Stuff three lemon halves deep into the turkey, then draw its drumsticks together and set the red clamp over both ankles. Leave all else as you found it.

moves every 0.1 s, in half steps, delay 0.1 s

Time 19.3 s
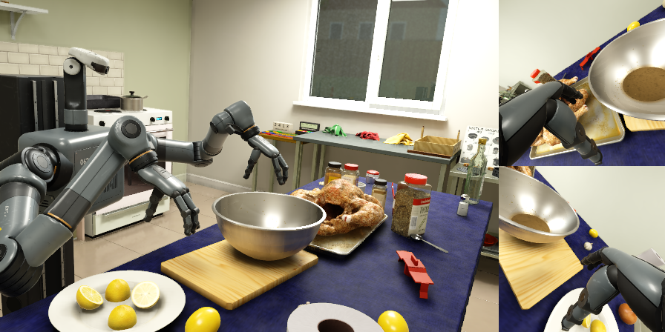C512 R462582480500600501596500471096t517487622i529606624m506607625r482607621e391596440 L518577574499600501405499530096t517513622i529394623m506393625r482393621e459576650

hold
R500498500 L500498500
R500490500e500490500 L500490500e500490500
R500482500e500480500 L500480500e500480500
R500472500e497472500 L500472500e500472500
R498464501e498464501 L498466501e500464500
R500456500e500456500 L500456500e500456500
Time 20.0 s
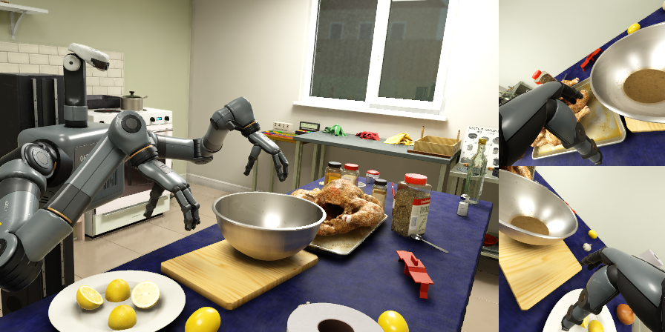C512 R462577480500600501596500471096t517487622i529606624m506607625r482607621e391590440 L518572574499600501405499530096t517513622i529394623m506393625r482393621e459570650

R500450500e504454499 L500448500e502452499
R499446498e507452499 L500444500e503452498
R500450500e504454499 L500452500e502456499
R500456500e500458500 L499458498e500458500
R500460500e498458501 L499460498e500458500
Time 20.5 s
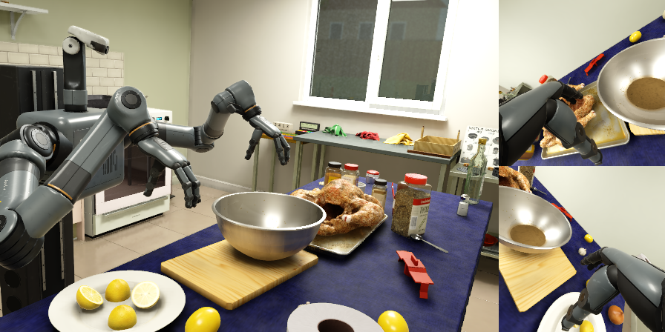C512 R462564480500600501596500471096t517487622i529606624m506607625r482607621e392577440 L518559574499600501405499530096t517513622i529394623m506393625r482393621e459558649

R498458501e498458501 L500458500e500458500
R498456501e500456500 L498456501e498456501
R500454500e502456499 L498454501e500456500
R500458500e500458500 L500458500e500458500
R500458500e500458500 L500458500e500458500
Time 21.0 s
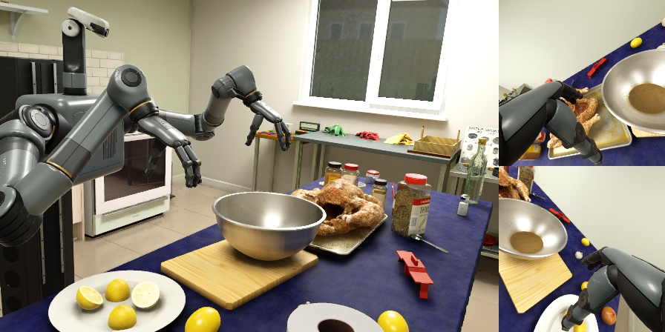C512 R462553480500600501596500471096t517487622i529606624m506607625r482607621e392568440 L518548574499600501405499530096t517513622i529394623m506393625r482393621e459548650

R500460500e500458500 L500460500e500458500
R500460500e500460500 L500460500e500460500
R500458500e500460500 L500458500e500460500
R500460500e497460500 L500460500e500460500
R500460500e497458500 L500458500e500458500
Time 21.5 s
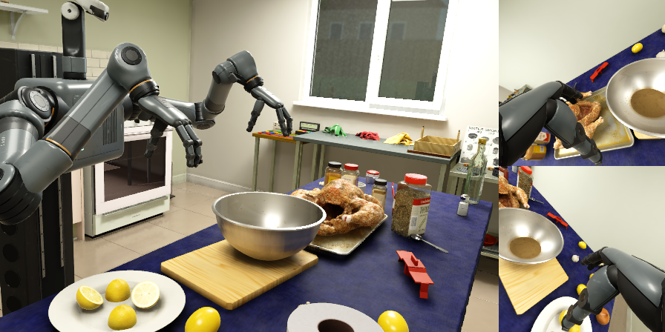C512 R462542480500600501596500471096t517487622i529606624m506607625r482607621e392557440 L518537574499600501405499530096t517513622i529394623m506393625r482393621e459537649

R500458500e497458500 L500458500e500458500
R500454500e500456500 L500456500e500456500
R500454500e500456500 L500456500e500454500
R500454500e502454499 L500454500e500454500
R498456501e500458500 L498456501e500456500
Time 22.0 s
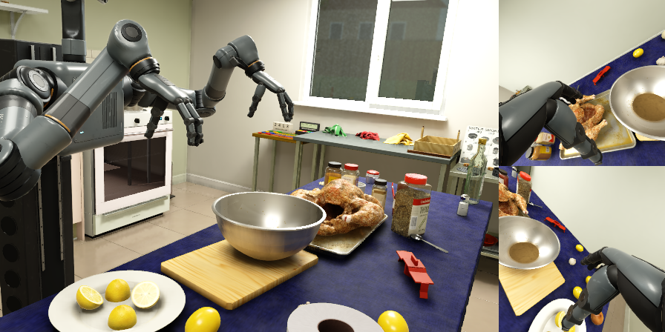C512 R462531480500600501596500471096t517487622i529606624m506607625r482607621e392545440 L518525574499600501405499530096t517513622i529394623m506393625r482393621e459525649

R497458500e500458500 L498456501e500458500
R500460500e497460500 L499460498e500460500
R500464500e496460501 L500464500e498460501
R500470500e490462500 L500470500e495462504
R500476500e493472501 L500476500e497470502
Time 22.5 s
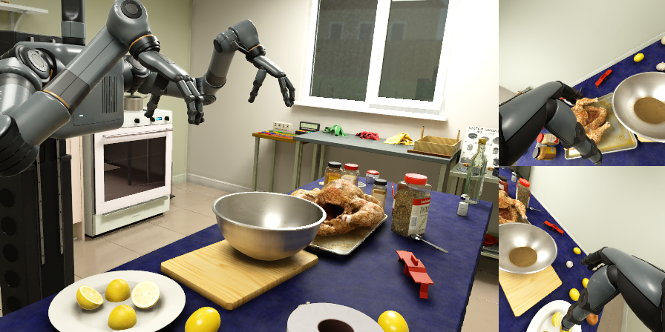C512 R462519480500600501596500471096t517487622i529606624m506607625r482607621e391532440 L518513574499600501405499530096t517513622i529394623m506393625r482393621e459512650

R500486500e497484500 L500486500e500484500
L500494500
hold
hold
hold
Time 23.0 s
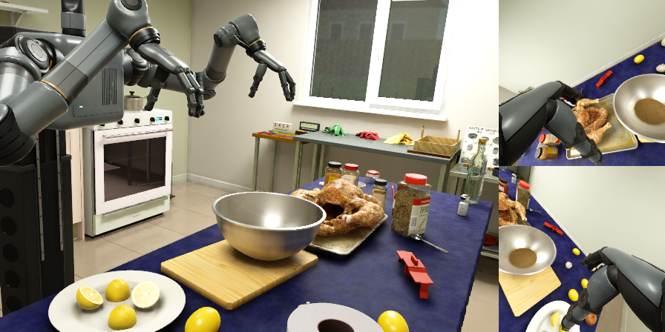C512 R462516480500600501596500471096t517487622i529606623m506607625r482607621e391530440 L518511574499600501405499530096t517513622i529394623m506393625r482393621e459510650

hold
B500500501
B501500505
B502500513
B504500522
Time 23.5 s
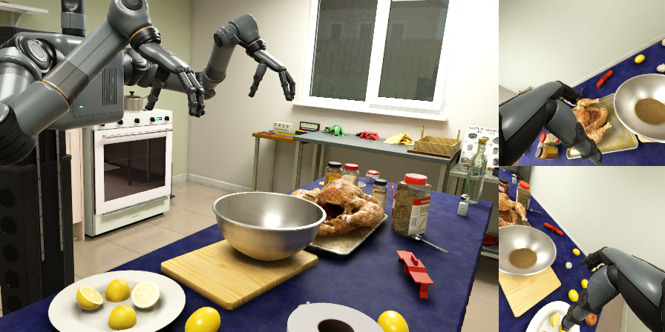C512 R463516481500600501596500472096t517487622i529606624m506607625r482607621e393530440 L518511575499600501404499529096t517513622i529394623m506393625r482393621e458510651

L501500504 B506500531
B507500538
R502498503 B508500545
B510500551
B511501558
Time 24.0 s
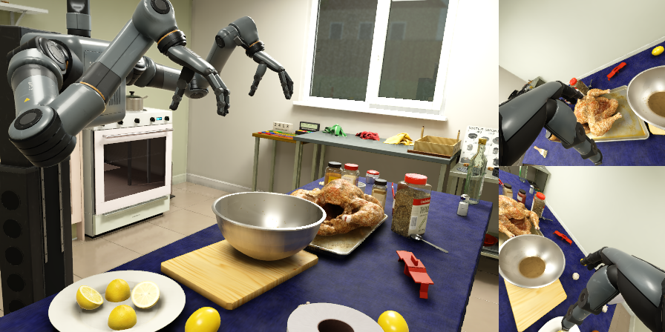C512 R478516495500600501599500487096t517487622i529606624m506607625r482607621e414530445 L518511597499600501401499515096t517513622i529394623m506393625r482393621e447510663

L501500502 B512501564
R501500502 L500500503 B513501569
R500500503 B514501572
B515501577
B515501580
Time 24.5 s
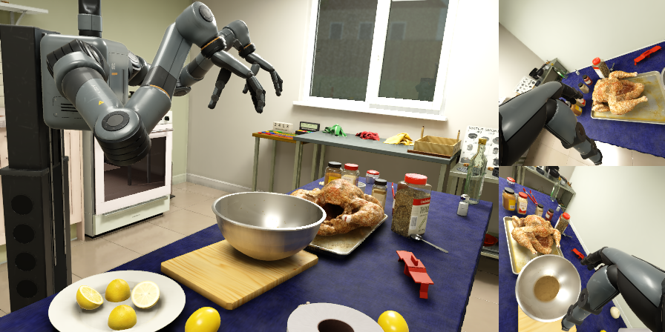C512 R498516525500600501599500512096t517487622i529606623m506607625r482607621e449530460 L511511634499600500401499489096t517513622i529394623m506393625r482393621e425510679

B515501583
L498500501 B516501584
R498498501 B516501585
B516502585
B516502585
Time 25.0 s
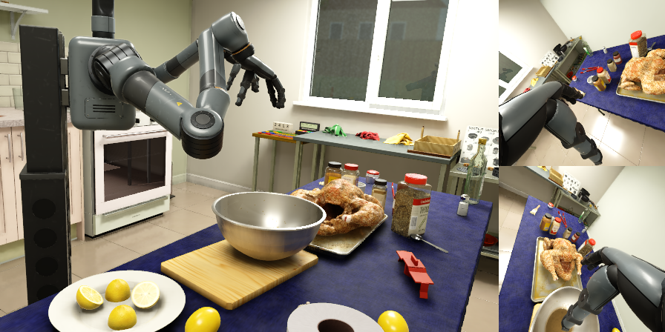C512 R511516567500600501591500542096t517487622i529606624m506607625r482607621e484530489 L489511674499600500409499459096t517513622i529394623m506393625r482393621e394510691

B516502583
B515501579
B515501576
B514501572
B513501568
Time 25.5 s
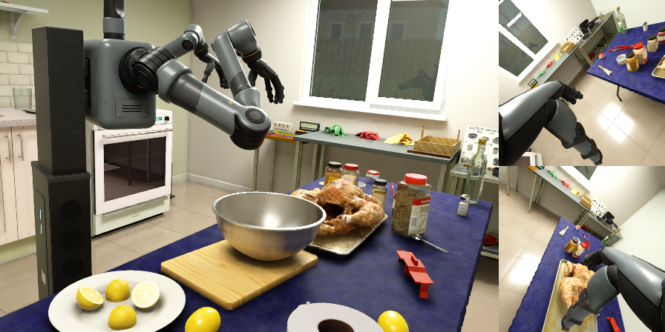C512 R510516607500600500574500567096t517487622i529606623m506607625r482607621e508530526 L459511704499600500425499434096t517513622i529394623m506393625r482393621e363510692

B512501562
B511501556
B509501550
R500500497 L502498499 B508501543
B507501536
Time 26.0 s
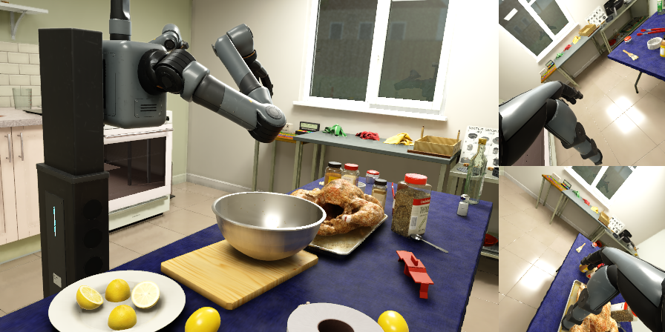C512 R504516633500600500561500580096t517487622i529606623m506607625r482607621e516530550 L435511718499600499439499421096t517513622i529394623m506393625r482393621e345510689

B505501528
L502500499 B503501520
R500500497 B502501512
R501498494 L502498496
L503498498 B502501497
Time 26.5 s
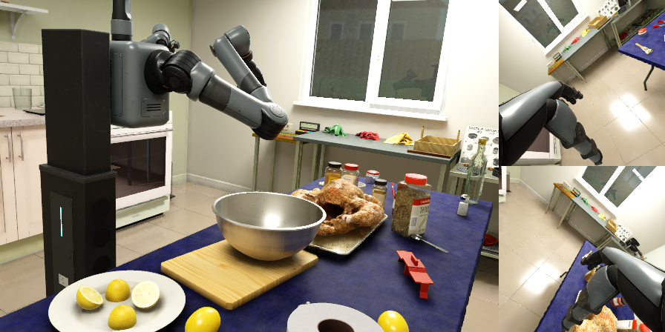C512 R500516643500600500554500584096t517487622i529606623m506607625r482607621e519530564 L424511723499600499445499416096t517513622i529394623m506393625r482393621e335510686

R502500499 B504501489
B506501480
R503502500 L504502502 B508500471
B511500463
B513500457
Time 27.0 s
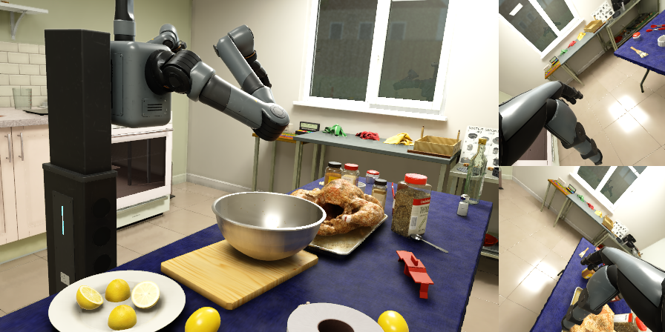C512 R505516639500600500559500581096t517487622i529606624m506607625r482607621e520530560 L435511723499600500440499420096t517513622i529394623m506393625r482393621e342510690

B515500451
L502500499 B517500444
R502500499 B519499437
B520499430
L504500499 B522499425
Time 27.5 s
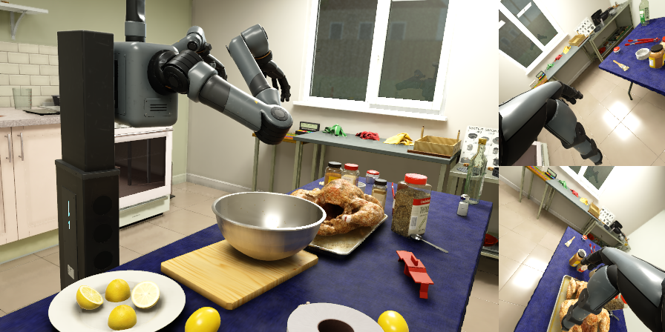C512 R523516622500600500574500567096t517487622i529606623m506607625r482607621e521530540 L472511719499600500425499434096t517513622i529394623m506393625r482393621e377510708

B524498421
B525498416
L502500499 B526498413
B526498412
B527497410
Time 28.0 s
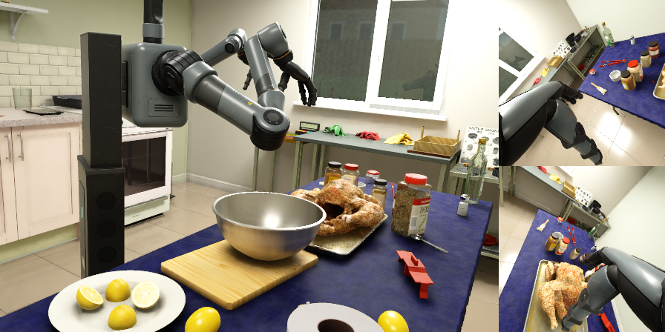C512 R541516594500600501590500543096t517487622i529606623m506607625r482607621e515530517 L520511701499600500409499458096t517513622i529394623m506393625r482393621e425510717

B528497409
B528497410
B528497411
B527497412
B527497415
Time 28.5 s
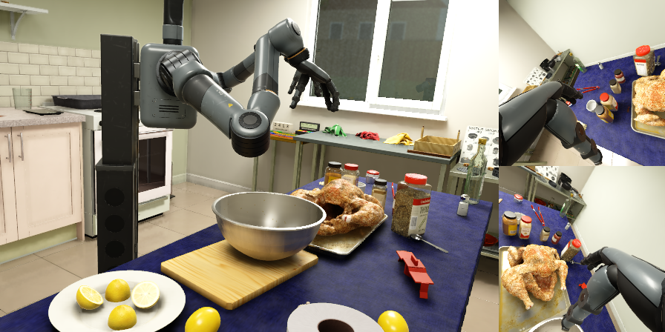C512 R550516561500600501599500515096t517487622i529606623m506607625r482607621e505530497 L561511670499600500401499486096t517513622i529394623m506393625r482393621e469510714

B526497418
B525497422
B524497426
B522497431
B521498437
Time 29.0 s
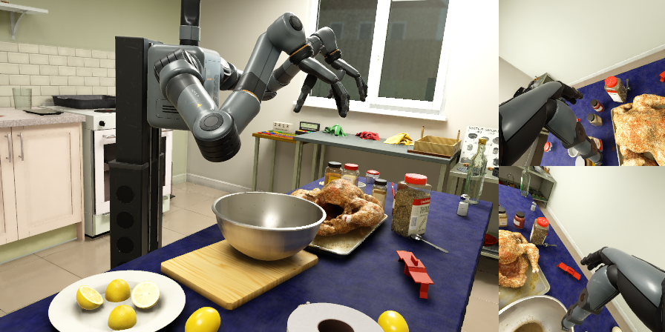C512 R549516523500600501598500483096t517487622i529606623m506607625r482607621e482530476 L594511623499600501402499519096t517513622i529394623m506393625r482393621e526510692

B519498443
L497498502 B517498448
L498500504 B515498453
B513498459
B511498466
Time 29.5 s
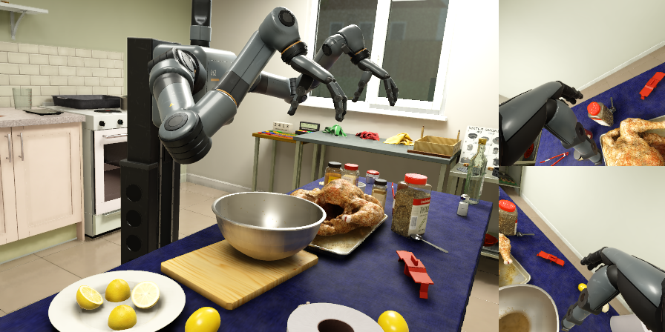C512 R543516503500600501594500465096t517487622i529606623m506607625r482607621e470530469 L605511594499600501407499536096t517513622i529394623m506393625r482393621e548510675

R500498503 B509498473
B507499481
B504499488
R501500504 L499498506 B501499494
hold
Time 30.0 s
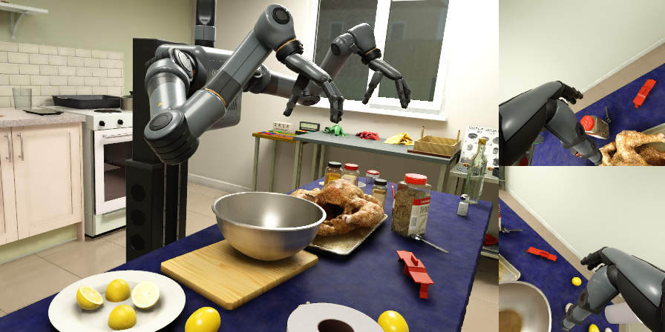C512 R540516495500600501591500458096t517487622i529606624m506607625r482607621e464530466 L608511581499600501410499543096t517513622i529394623m506393625r482393621e559510664

hold
hold
R500500497
hold
hold
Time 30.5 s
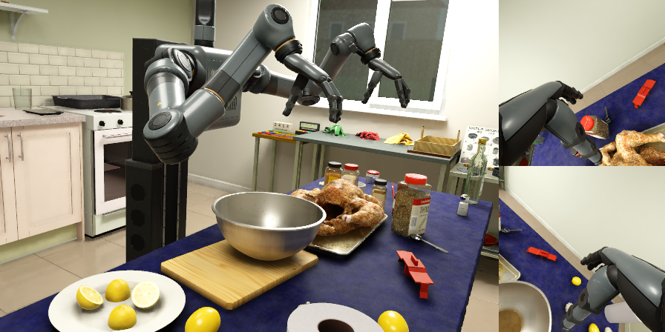C512 R539516495500600501591500458096t517487622i529606623m506607625r482607621e463530466 L608511581499600501410499543096t517513622i529394623m506393625r482393621e559510664

hold
B500500500
Rr500499500
Rr502482501
Rr504452490
